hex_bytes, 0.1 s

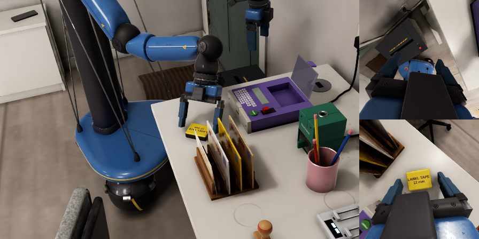R -30 811 1010, -22 85 -49, -91 0 41, 94. L 189 744 1367, 0 100 0, -51 0 -86, 94. Camera 1577, -6 61 79, 99 10 0

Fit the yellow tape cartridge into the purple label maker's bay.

7EF7FC8228008008003108007FF800800800800000
